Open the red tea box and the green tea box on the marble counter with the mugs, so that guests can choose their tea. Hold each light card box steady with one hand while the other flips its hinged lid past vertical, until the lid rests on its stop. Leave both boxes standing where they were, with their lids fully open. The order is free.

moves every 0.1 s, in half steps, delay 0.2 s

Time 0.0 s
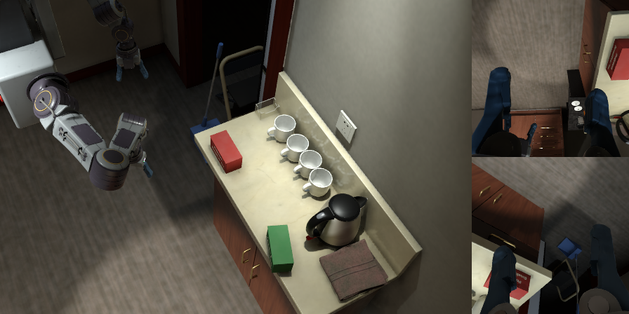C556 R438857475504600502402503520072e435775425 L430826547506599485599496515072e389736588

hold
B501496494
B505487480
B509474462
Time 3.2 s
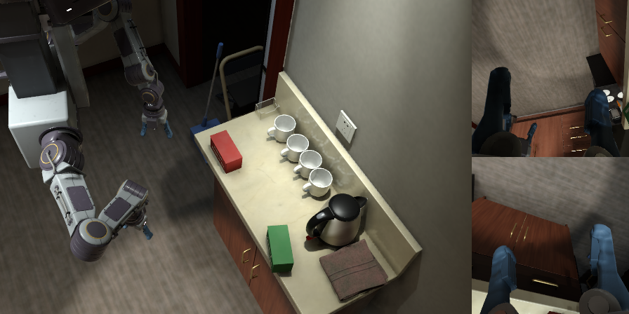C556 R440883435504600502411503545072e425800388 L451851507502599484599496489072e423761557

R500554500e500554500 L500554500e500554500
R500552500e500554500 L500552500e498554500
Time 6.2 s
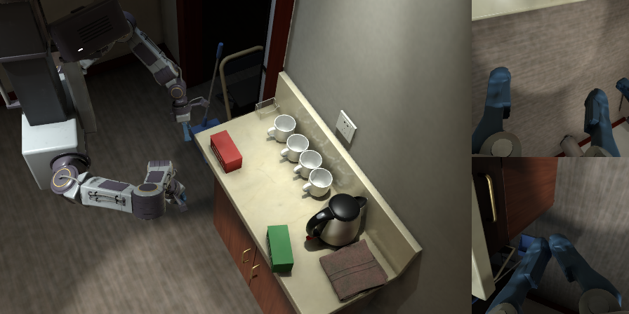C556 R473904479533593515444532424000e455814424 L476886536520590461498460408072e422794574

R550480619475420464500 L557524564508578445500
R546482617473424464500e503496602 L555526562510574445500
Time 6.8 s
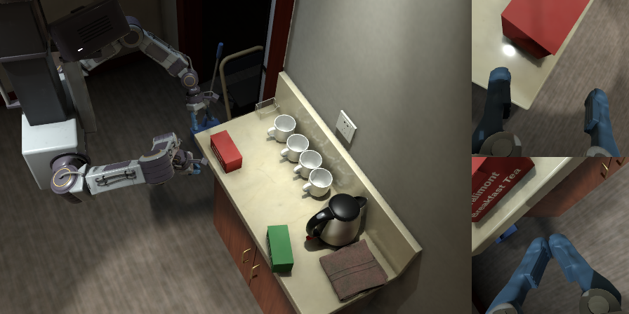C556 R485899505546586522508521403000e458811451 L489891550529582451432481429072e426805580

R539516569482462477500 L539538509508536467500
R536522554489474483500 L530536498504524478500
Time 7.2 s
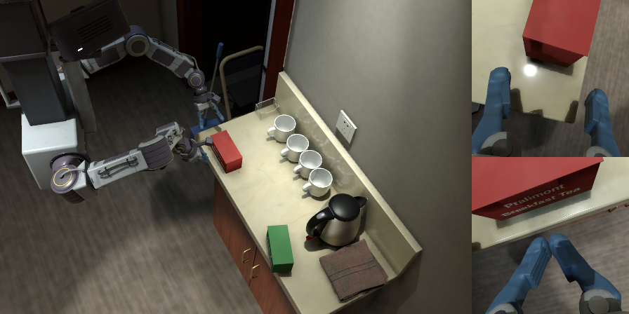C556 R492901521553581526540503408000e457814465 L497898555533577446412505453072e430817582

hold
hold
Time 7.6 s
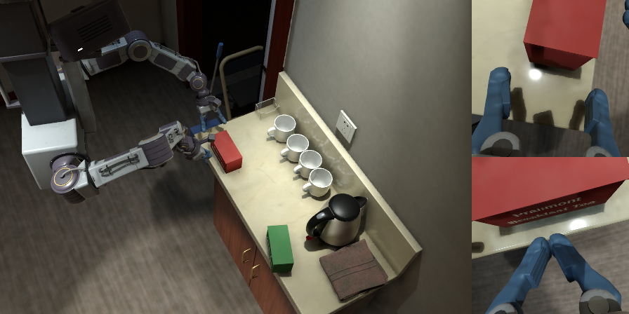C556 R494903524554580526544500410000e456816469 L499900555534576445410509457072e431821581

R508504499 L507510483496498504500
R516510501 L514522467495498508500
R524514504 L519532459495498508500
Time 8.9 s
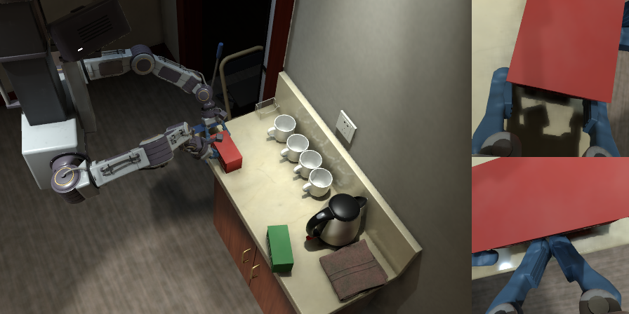C556 R501905527554580526544500410000e456821471 L503908546531576443410504456067e434833576

R504460502500500498500 L500502500500500500493
R515452507502500496500 L498502500500500500504
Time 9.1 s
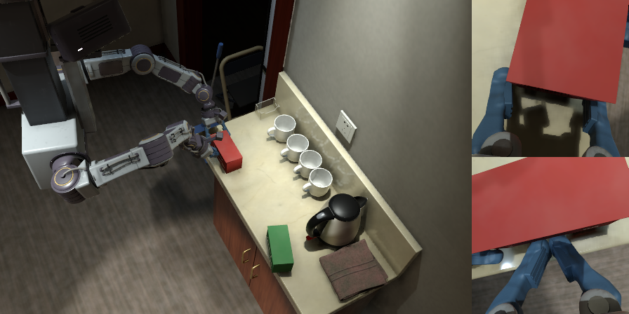C556 R501902527554580526544500410000e456819471 L503908546531576443410504456067e434832576

R525448512504500494500
R537444517505500492500
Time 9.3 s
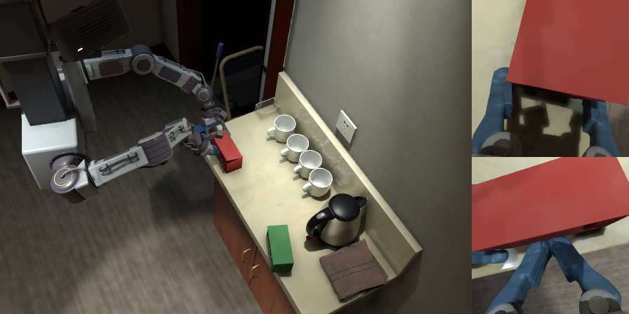C556 R501899527554580526544500410000e456817470 L503908546531576443410504456067e434832576

R542446521505500488500
R550452525507500485500
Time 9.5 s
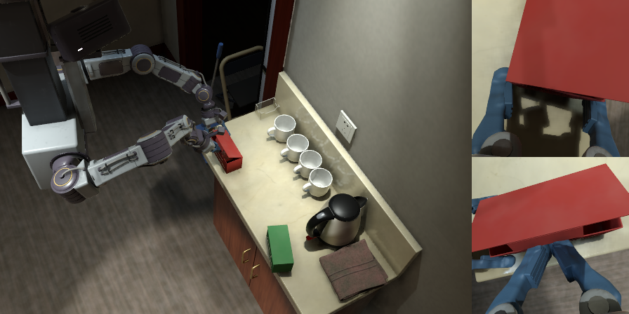C556 R503895528555579527544500410000e455815470 L503908546531576443410504456067e434832576

R554460526507500485500
R558474528507500485500
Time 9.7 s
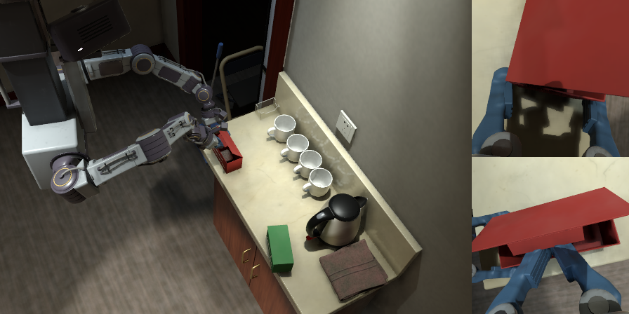C556 R507890530558576528544500410000e455813470 L503908546531576443410504456067e434832576

R556486528507500485500
R550498525507500487500
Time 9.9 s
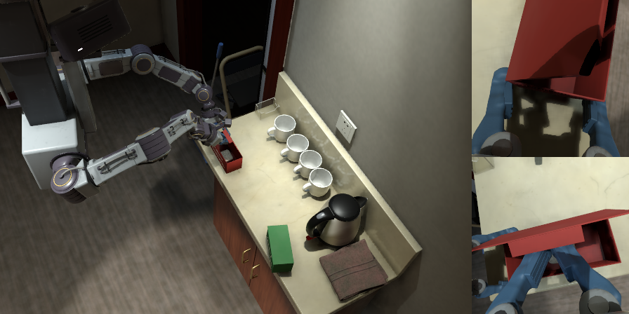C556 R512887532561573530544500410000e454813472 L503908546531576443410504456067e434832576

R540504521505500490500
R529506516
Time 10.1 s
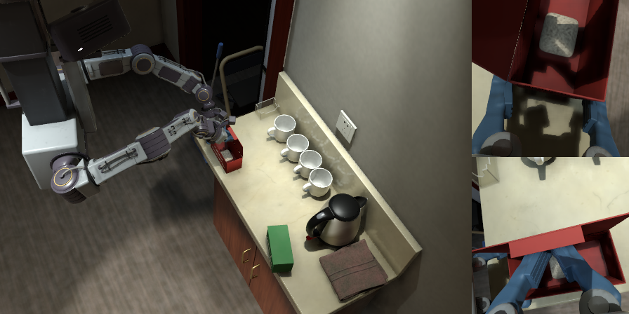C556 R517886534564570531544500410000e454815474 L503908546531576443410504456067e434832576

R519506511
R510506505502500496500
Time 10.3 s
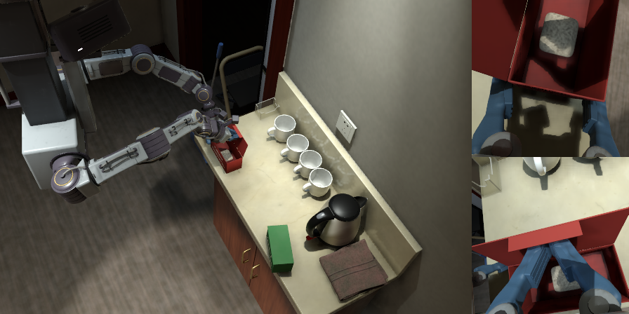C556 R520886536566568532544500410000e454818475 L503908546531576443410504456067e434832576

R504504502
hold
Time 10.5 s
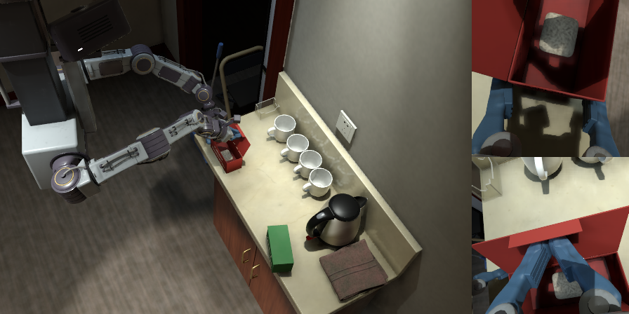C556 R521886537566567532544500410000e453820477 L503908546531576443410504456067e434832576

R502502500500500500500
hold
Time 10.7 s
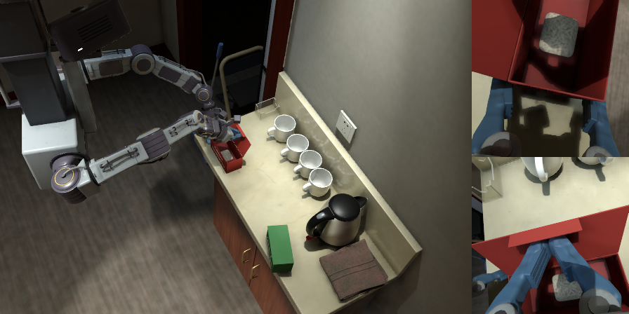C556 R522887537567566533544500410000e453821477 L503908546531576443411503455067e434832576

hold
R500502500
R494500496 L500502498502500500510
R479494489
R465490480500500500540 L494492506
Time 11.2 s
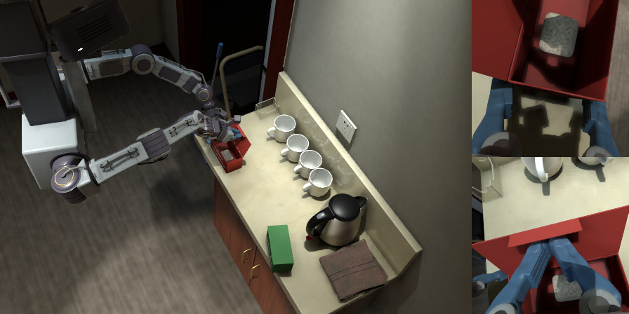C556 R522887537567567533544500410000e453821477 L503908546531576443411503455067e434832576

R452484473500500500540e507456461 L485472521
R443482466496494502540e509452451 L468450534
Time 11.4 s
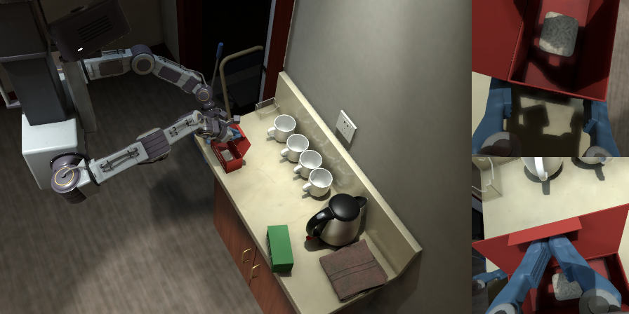C556 R521886537567566533544500410000e454820476 L503908546531577444411503455071e434832576

R437480462492482507540e506444441 L451432538500496500500
R435482454485466511540 L435424523502484506460
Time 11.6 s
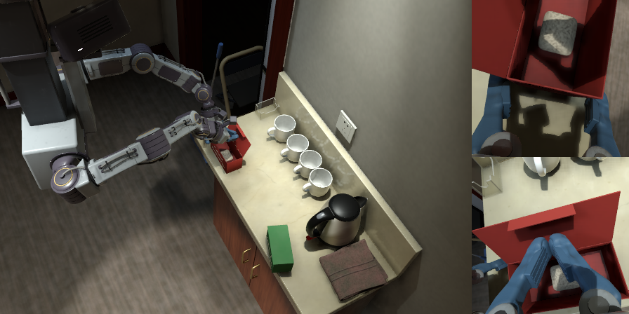C556 R518886535567566533544500410000e454816474 L503907546531577444411503455072e434830576

R434486450481452513540 L422422500507464512460
R436490444479442514540 L414432472509444515460
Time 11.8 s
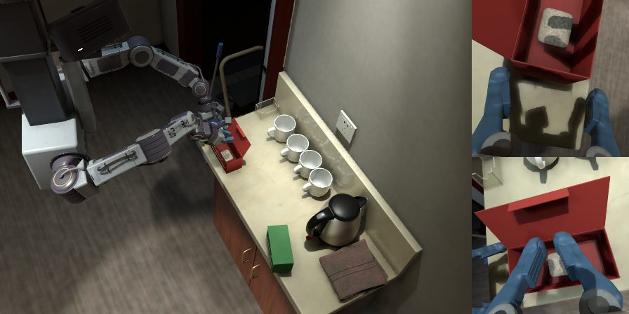C556 R512884532566567534546499411012e455812469 L499902550532577444411504455072e432823579

R442492442481436513540 L410446450511430517500
R452494443485434513533 L416462442511426515460
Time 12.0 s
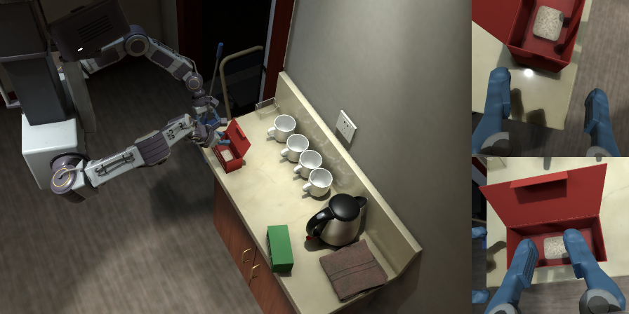C556 R507882528559571538557496418030e455807463 L494895551534578447414503448072e429811580

R464498446491438511500 L428474441509430511460
R477500458495452508500 L447484454506444506460e476448440
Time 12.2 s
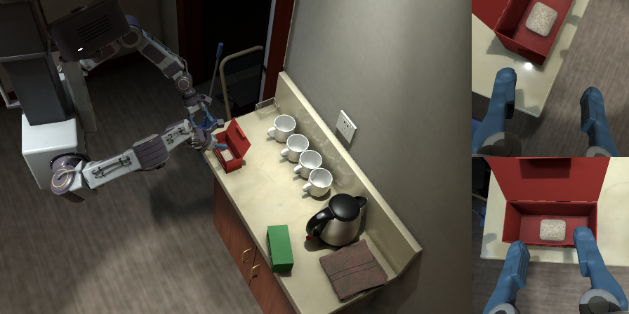C556 R502882523550575543570494429048e454803457 L487890547540581456426500433058e425799576

L470492472504466502460
R495500488498486502500 L487496487
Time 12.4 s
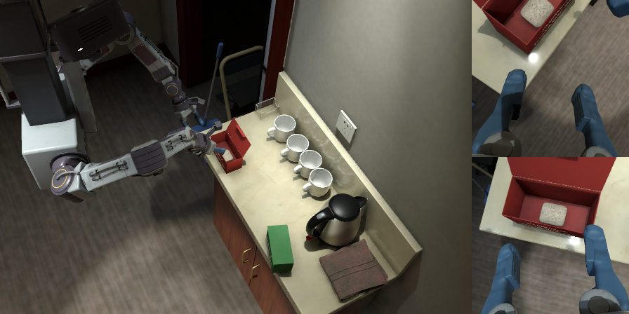C556 R499881519540578548581494442066e454801450 L480888542544583467441500419041e422792570

hold
hold
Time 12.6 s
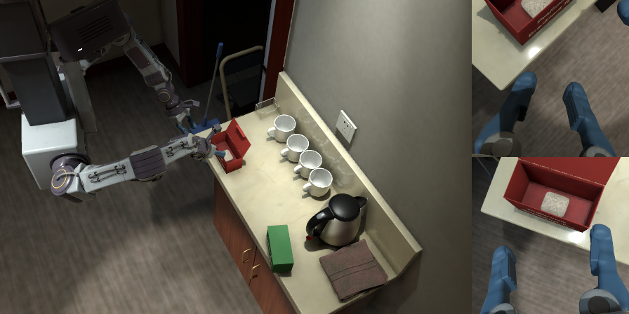C556 R498881516533579551587495451072e454801447 L477887539548584474452500412023e421789566

hold
hold
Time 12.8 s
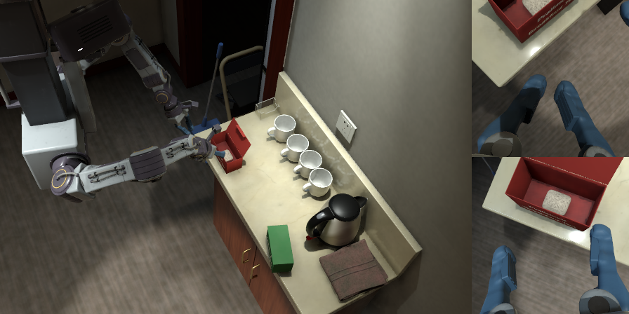C556 R498881516532580551588495453072e454800446 L477887539548584475454501411009e420788565

hold
B500499500
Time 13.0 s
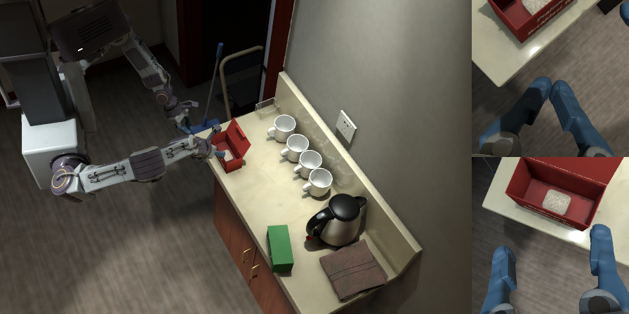C556 R498881515532580551588495453072e454800446 L476887539548584476454501411000e420788565

B502493501
B504485501
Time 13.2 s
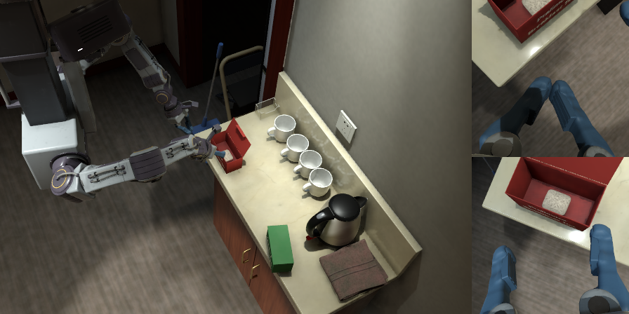C556 R498881515532580551588495453072e454800446 L476887539548584476454501411000e420788565

R502500496 B506476501
B508468501
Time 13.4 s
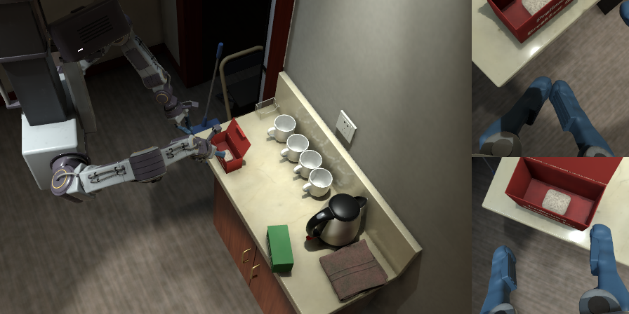C556 R498881515532580551588495453072e455800445 L477887538548584476454501411000e421788564

B509460502
B511454503
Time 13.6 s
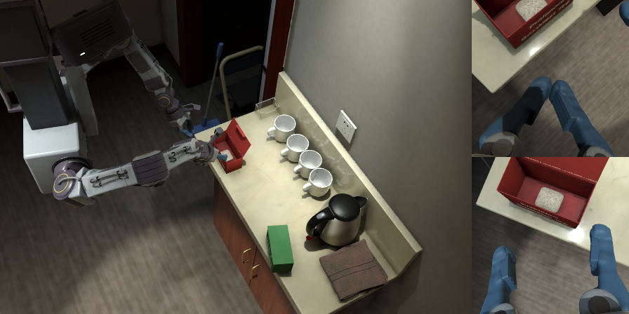C556 R499881512532580551588495454072e457800441 L478887535548584476454501411000e423788560

B513448503
B514443503
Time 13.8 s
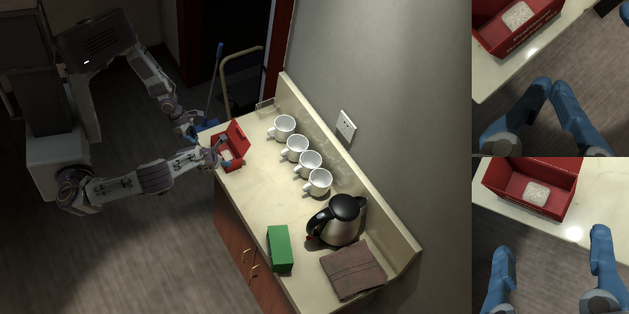C556 R504881503531580552589495454072e461800434 L483887526548584476454501411000e427788553

B515439503
B516436503
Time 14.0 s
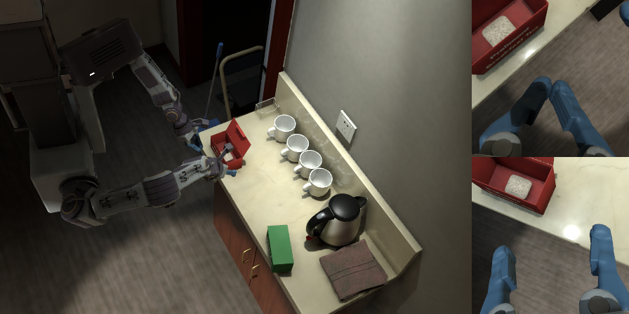C556 R509881494531580552589495454072e466800424 L487887517548584476454501411000e431788543

B516433503
B517431503
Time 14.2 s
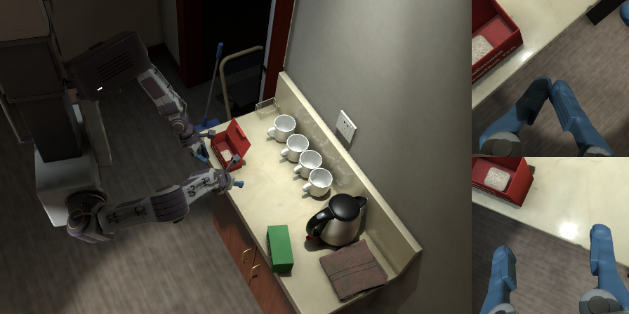C556 R515881482531580552589495455072e472800412 L493887505548584476455501411000e437788531

B517431503
B517432504
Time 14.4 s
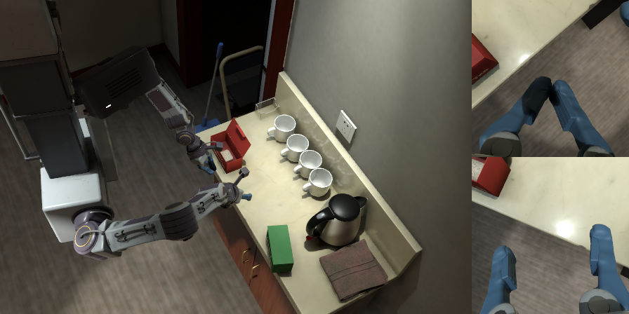C556 R522881470531580552589495455072e479800399 L500887492549584476455501411000e444788518

B517433504
B516435503
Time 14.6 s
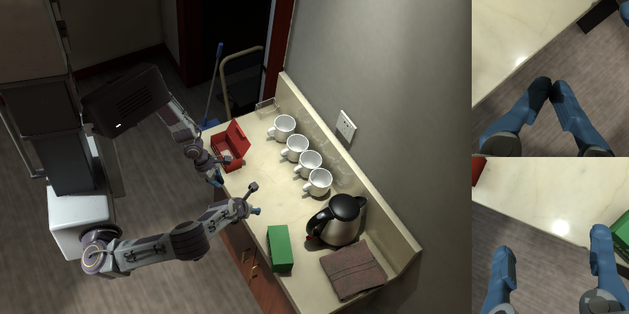C556 R529881456531580552589495455072e487800386 L507887479549584477456501410000e450788504

L500500500 B515438503
B514443503
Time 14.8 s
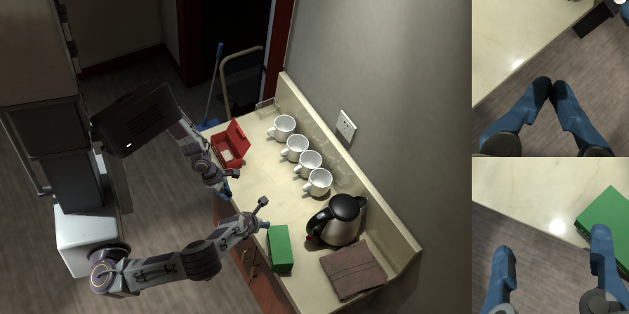C556 R536881444530580552590495456072e494800373 L514887466549584477456501410000e457788491

B513448503
B511454502
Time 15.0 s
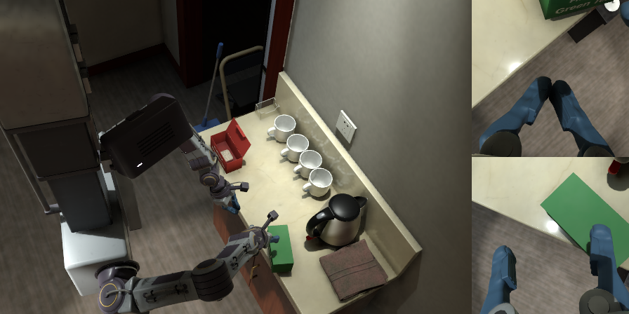C556 R542881432530580552590495456072e501800361 L520887454549584477457501410000e463788479

B510461502
B508468501
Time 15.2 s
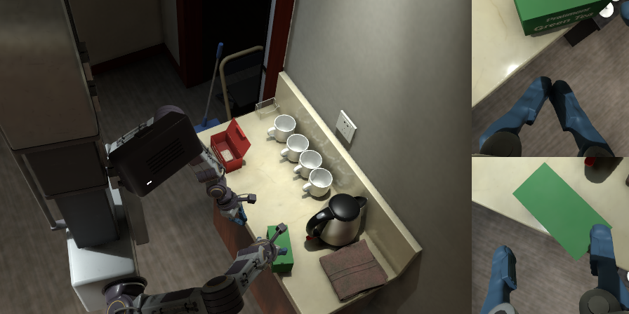C556 R548881422530580552590495457072e507800351 L526887444549584477457501410000e469788469

B506475501
B504483501
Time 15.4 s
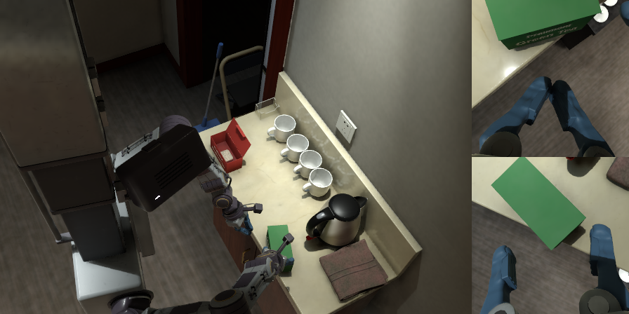C556 R552881414530580552590495457072e511800343 L530887436549584477457501410000e473788461

B502492501
hold
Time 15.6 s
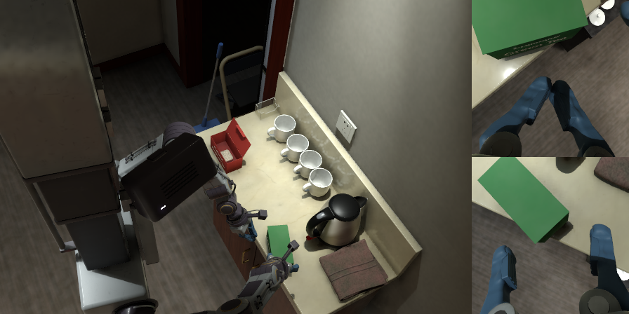C556 R555881409529580553590495457072e514800338 L533887431549584478457501410000e476788456

hold
hold
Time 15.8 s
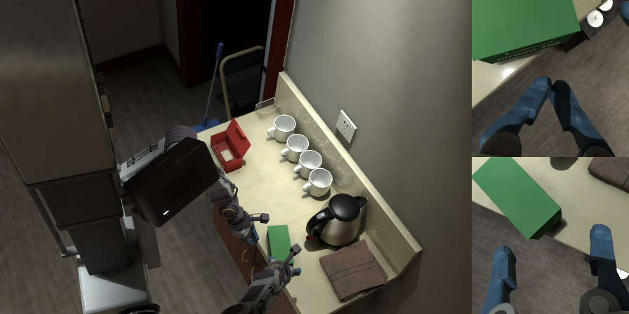C556 R556881407529580553590495457072e515800336 L534887429549584478458501409000e477788454

hold
hold
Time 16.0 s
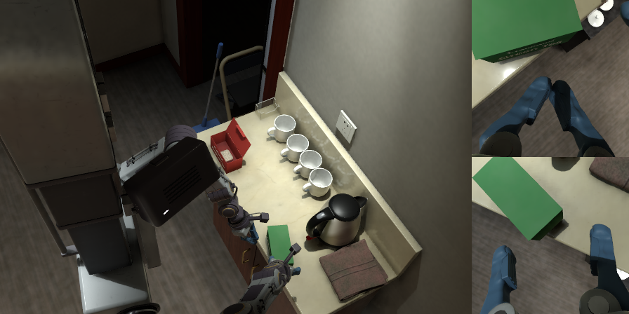C556 R556881408529580553590495457072e515800337 L534887430549584478458501409000e477788454

hold
R504514498500486500500 L504512500500488500500
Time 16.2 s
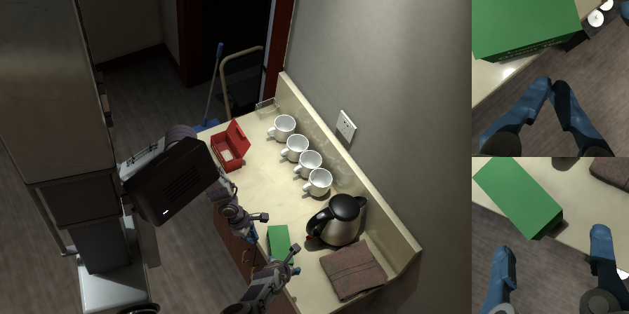C556 R556881408529580553590495457072e515800337 L534887430549584478458501409000e477788454

R508530495500472502500 L508524501500474498500
R512546493500458502500 L510540501500458498500
R511556491502448502500 L510548501500448496500
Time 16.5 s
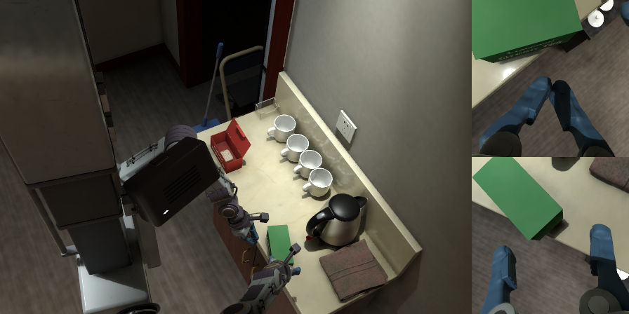C556 R556882408529580553591495459072e516801337 L534887430549584478459501409000e477789454

R509562491504444502500 L510554501499444492500
R508564495508444501500 L512554501499444490500
